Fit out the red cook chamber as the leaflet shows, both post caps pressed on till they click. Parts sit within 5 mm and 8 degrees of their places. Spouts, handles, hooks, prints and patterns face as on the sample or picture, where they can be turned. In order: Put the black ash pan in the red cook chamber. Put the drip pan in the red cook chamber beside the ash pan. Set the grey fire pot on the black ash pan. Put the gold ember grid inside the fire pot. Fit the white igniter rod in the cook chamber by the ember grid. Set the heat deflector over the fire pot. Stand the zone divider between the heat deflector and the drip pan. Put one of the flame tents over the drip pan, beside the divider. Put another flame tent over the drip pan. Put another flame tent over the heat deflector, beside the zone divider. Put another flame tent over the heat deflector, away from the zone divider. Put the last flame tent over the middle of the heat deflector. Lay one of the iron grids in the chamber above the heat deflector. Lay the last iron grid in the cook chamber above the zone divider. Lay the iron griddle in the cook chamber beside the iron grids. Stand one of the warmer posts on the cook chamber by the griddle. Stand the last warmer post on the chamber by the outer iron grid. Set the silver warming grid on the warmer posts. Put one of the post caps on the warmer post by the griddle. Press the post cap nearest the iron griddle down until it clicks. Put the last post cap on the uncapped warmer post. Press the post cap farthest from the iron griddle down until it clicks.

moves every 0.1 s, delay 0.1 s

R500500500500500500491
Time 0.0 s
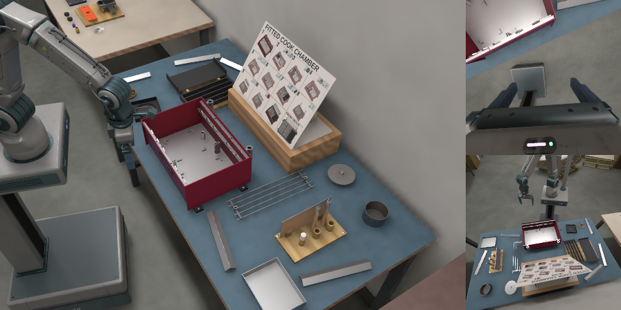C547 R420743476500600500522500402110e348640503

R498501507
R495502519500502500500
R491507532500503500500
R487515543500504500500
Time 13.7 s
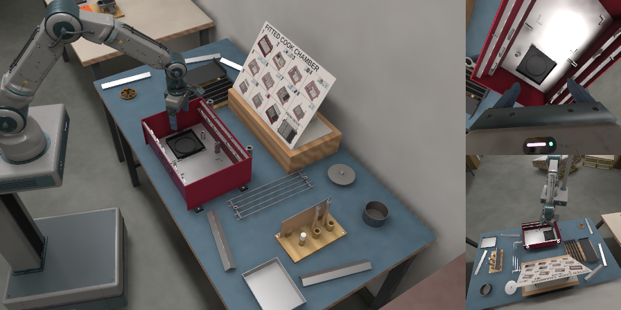C547 R449768531498600500464499407096e378660520

R500500499 B477501431
B476502426
R500500499 B475502422
B475502423
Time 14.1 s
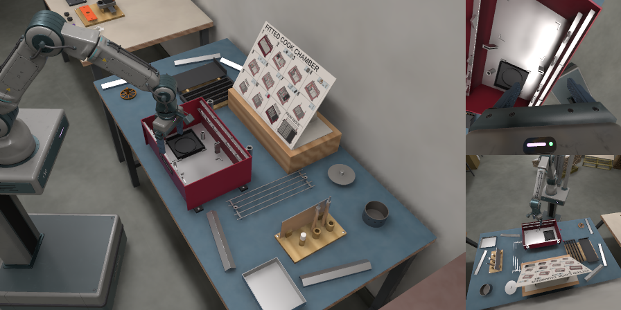C547 R442768503498600501447499415096e369660502

B476502429
B479502435
R500500501 B482501444
B485501455
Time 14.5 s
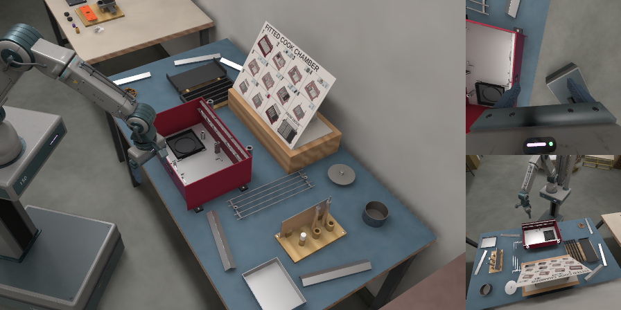C547 R428768473498600501430500428096e357660489

B489501467
R500500501 B493501479
R501500501 B499500491
R501500502 B507500491
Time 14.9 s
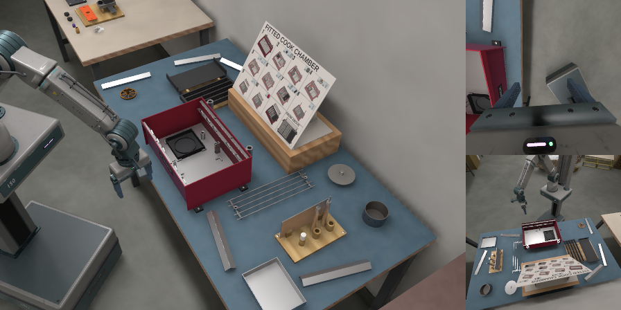C547 R420768462498600501424500435096e353660485

B517500479
R501501498 B528499461
B538498445
R500501497 B546497435
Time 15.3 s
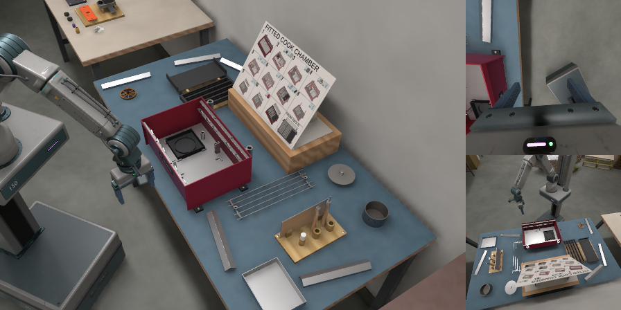C547 R424768450499600501420499440096e360660474

B551497430
B555496426
B557496423
B557496423
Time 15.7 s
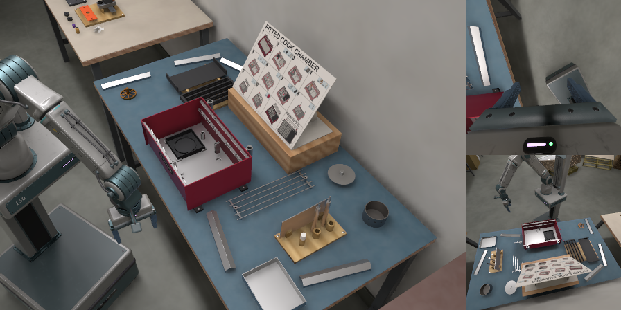C547 R429768410499600501409499458096e371660447

B554496427
B550496433
B543497443
B535498456
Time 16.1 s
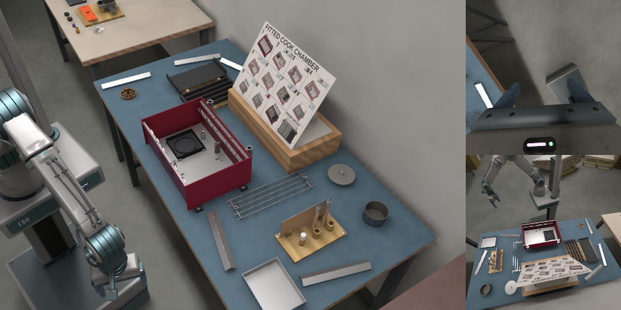C547 R424769370499600502402499478096e375660420

B525498469
R500499502 B515499482
hold
R501499502
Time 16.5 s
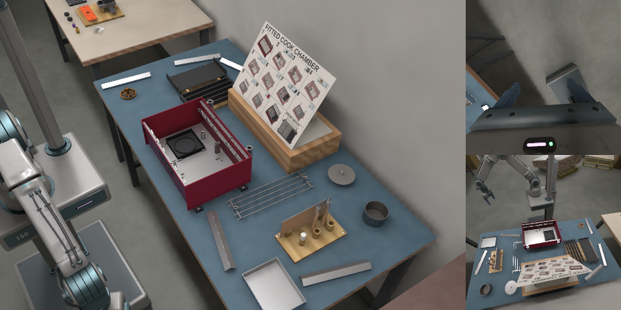C547 R421769355499600502401500486096e376660410

hold
hold
hold
hold
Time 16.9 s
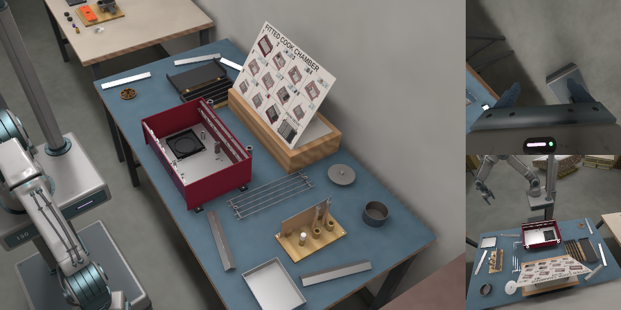C547 R421768356499600502401499486096e376660411

B500500500
B501500503
B503500509
B507500517
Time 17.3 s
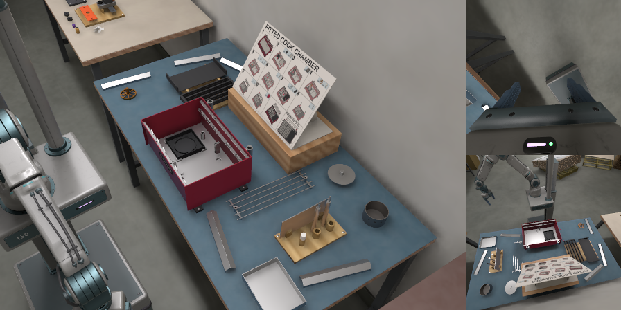C547 R422768356499600502401500485096e377660411

B510500526
R501500500 B513500534
R501500501 B516501542
B518501548
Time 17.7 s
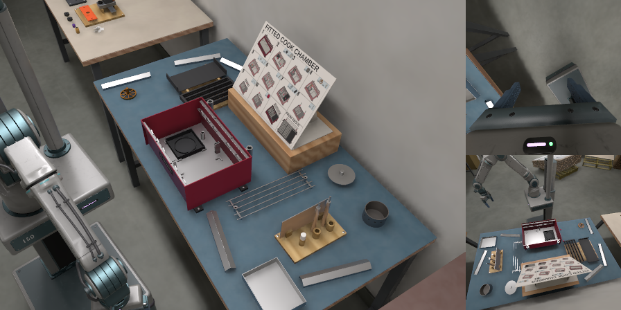C547 R436768361499600502403500477096e386660412

B521501554
B523501559
B526502566
R501500501 B527502572
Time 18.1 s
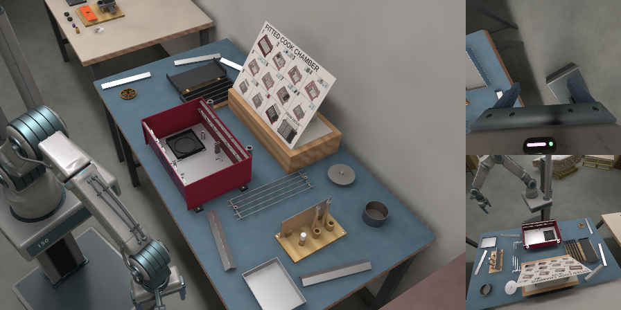C547 R459768373499600502408500461096e401660415

B529502576
B530503579
B532503583
B533503585
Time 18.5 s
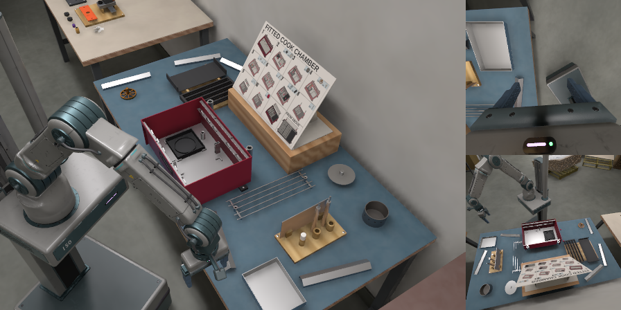C547 R490768400498600501421500438096e421660424

B534503585
R500500500 B534504586
B535504586
B534504584
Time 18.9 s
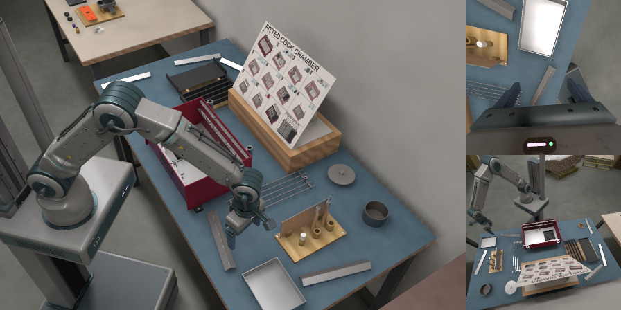C547 R513768433498600501440499420096e440660438

B534503582
B533503580
B532503579
B531503577
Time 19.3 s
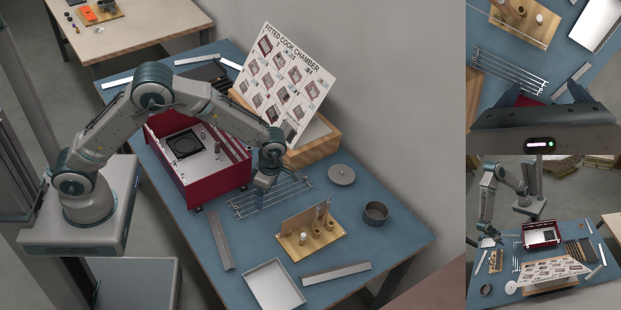C547 R527768469498600500461499408096e455660456

B529503572
B528503567
R500500499 B526503562
B524502557
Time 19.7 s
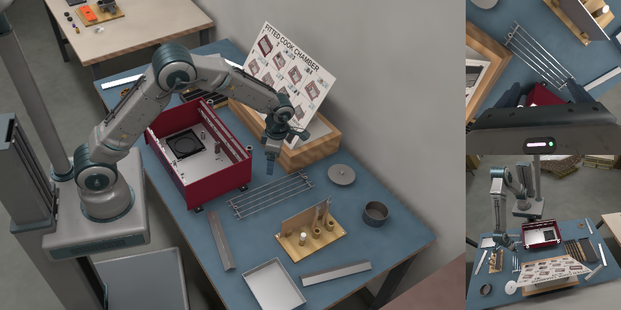C547 R531768497498600500478499402096e464660475

B521502551
B518502546
B516502540
B513502533
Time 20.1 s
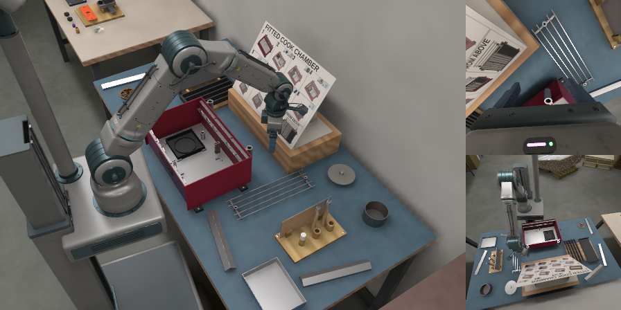C547 R531768522498600500493499400096e467660488

R500500499 B510502526
B507502519
R500499499 B505502513
R501499499
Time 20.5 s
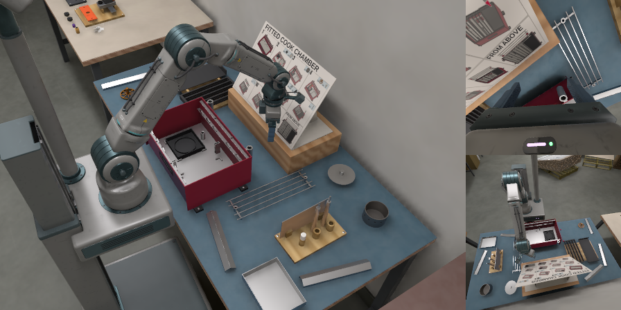C547 R530768529498600499498499400096e469660493

hold
R500500499
hold
hold
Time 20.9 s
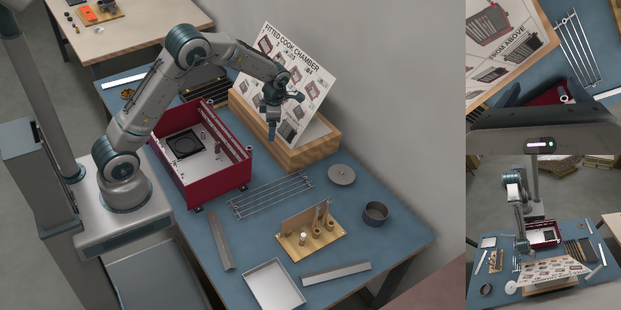C547 R531768528498600500498499400096e469660493

hold
hold
hold
hold
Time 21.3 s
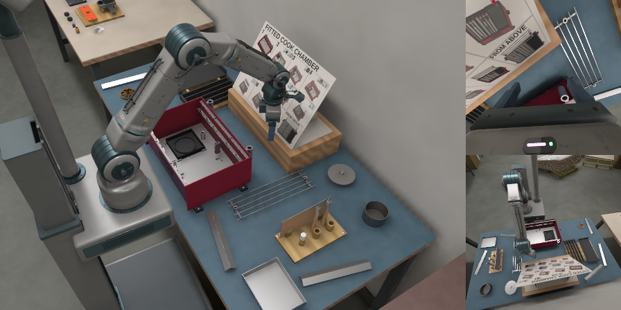C547 R530768529498600500498499400096e469660493

hold
R501498488500502500460 B500500500
R502497474500504500460
R504499459500506500460
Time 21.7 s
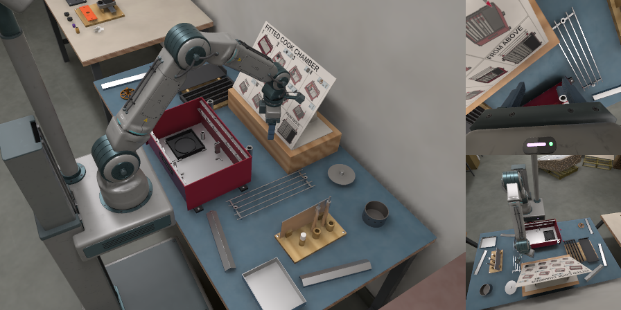C547 R531768524498600500496500400056e468658491

R505504449500509500470
R505508445500511500500
R505509445500512500500
R505510445500513499500
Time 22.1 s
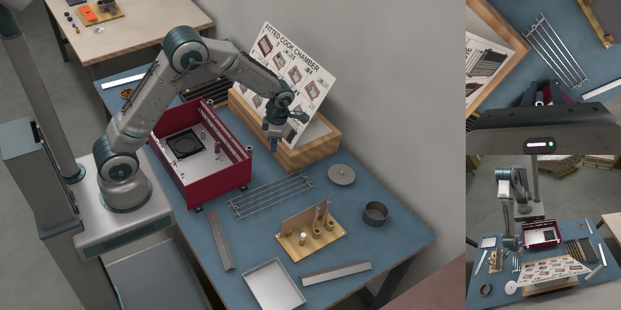C547 R533771499498600500478500402026e469656482

R505510445500514499500
R505510445499515500500
R506511446499515500500
R505511446500516500500
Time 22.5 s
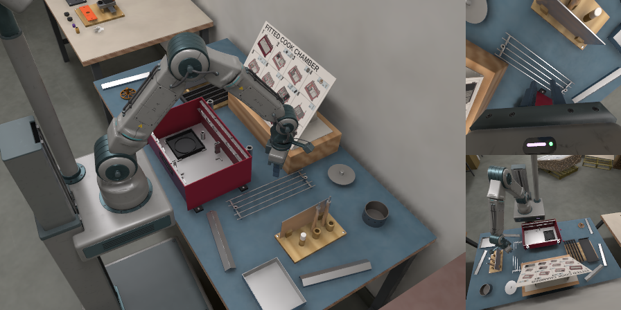C547 R535775478499600500460499408026e471656474

R505510445500516500500
R505510445499516500500
R505510446499516500500
R505510445499516499500
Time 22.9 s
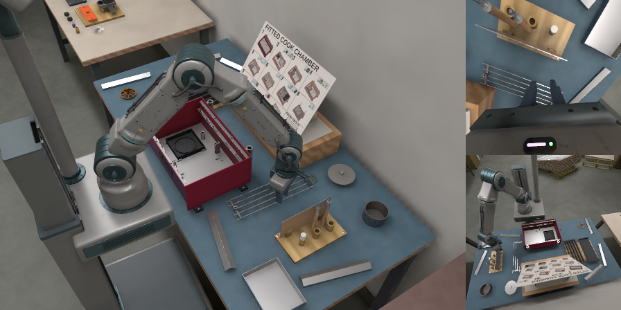C547 R537779455499600500439499421026e476659465

R505510445500515499500
R505510445500515500500
R505511446500514500500
R506514447499513500500
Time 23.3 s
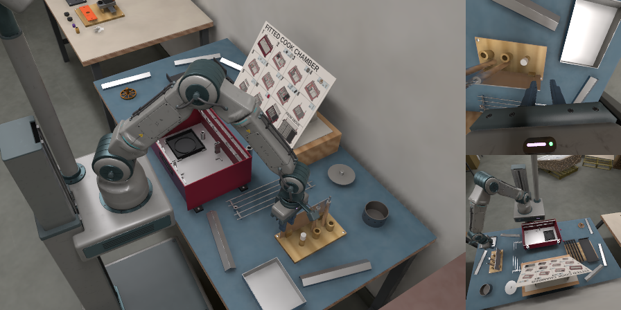C547 R539784431499600500423499436026e481664455

R505517448499513499500
R504523451499511499500
R504529457500510500500
R503531471500507500500
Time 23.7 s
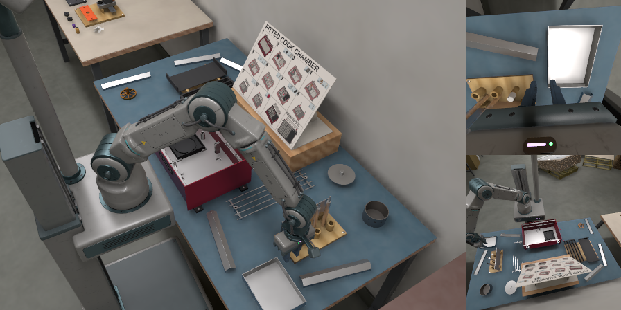C547 R541794410499600500413499450026e488674444

R501527485500505500500
R500515495
hold
R500500501
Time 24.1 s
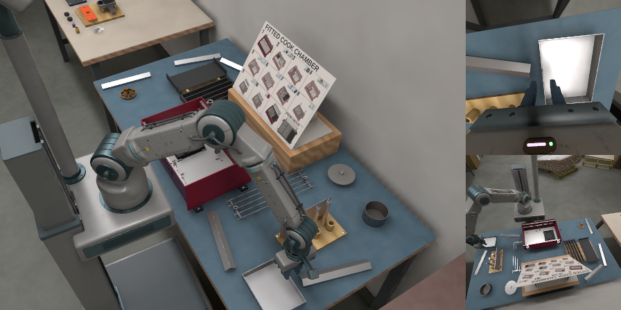C547 R541801406499600500411499454026e491679441

hold
hold
hold
R501509499
R501518498500500499500
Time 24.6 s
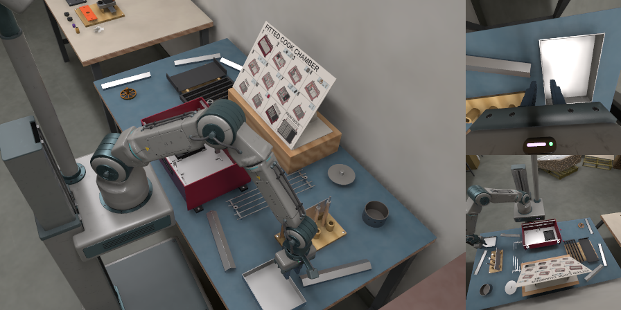C547 R541802406499600500411499454026e492680441

R501522498
R500519499
R500516500
R500512500
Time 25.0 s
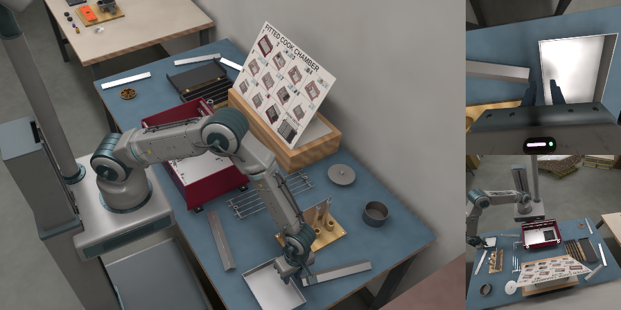C547 R542810406500600500411500454026e494685439

R500506500
hold
hold
R500500500500500500473
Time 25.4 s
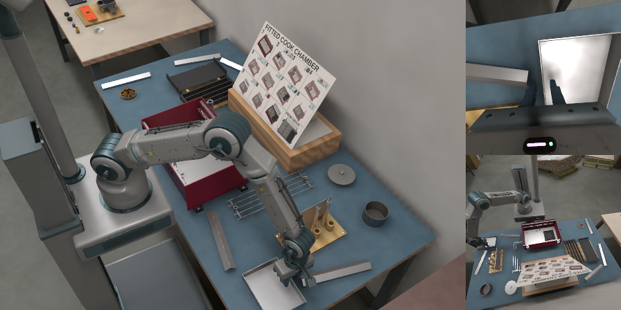C547 R542812406500600500411500454026e495686439

hold
hold
hold
R499498500
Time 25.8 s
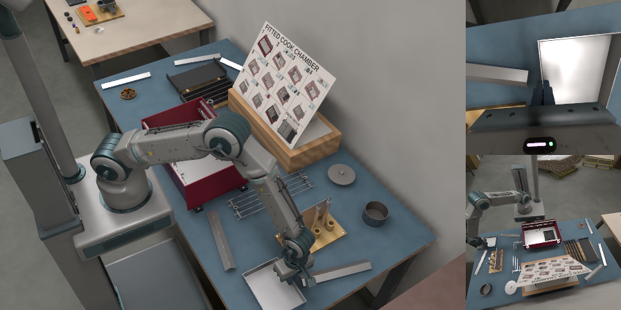C547 R542812406500600500411500454001e495686438

R498488502500499500500
R496476507500497500500
R488467518500494500500
R481465529500490501500
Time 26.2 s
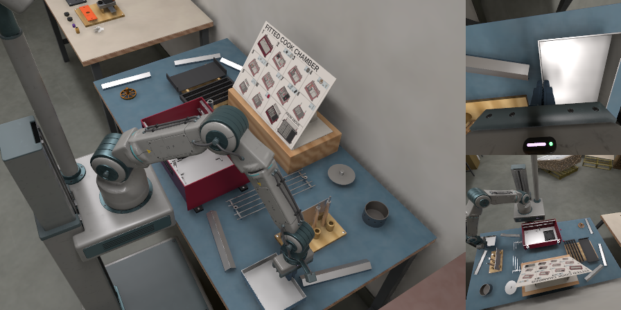C547 R539804409501600500414500450001e491679441

R477466536499487501500
R475470539499486501500
R474473541500485501500
R473474541500484500500
